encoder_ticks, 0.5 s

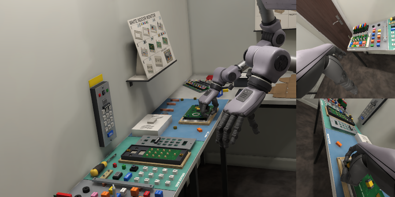R joints -30 8 97 13 -30 -8, 270 -305 36, 0 1 -100, 100 9 0, 8, tips 15 30 108, 22 63 109, 5 44 74, -11 40 66, -27 38 59. L joints 22 23 85 23 -71 -2, 593 425 283, 0 0 -100, -100 0 0, 96, tips 15 12 123, 26 -105 124, 5 -106 125, -16 -106 122, -40 -102 103. Torso joints 734. Base. Camera 1113 1197 706, -31 -90 -30, -93 36 -11
1706,2136,3153,2192,1706,1959,8,15,30,108,22,63,109,5,44,74,-11,40,66,-27,38,59,2299,2306,3018,2312,1243,2026,96,15,12,123,26,-105,124,5,-106,125,-16,-106,122,-40,-102,103,734,0,0,2048

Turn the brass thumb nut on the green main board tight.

1716,2219,3192,2439,1620,1669,14,15,26,108,22,67,109,5,44,73,-11,40,66,-27,38,59,2299,2306,3018,2312,1243,2026,96,15,12,123,26,-105,124,5,-106,125,-16,-106,122,-40,-102,103,734,0,0,2048
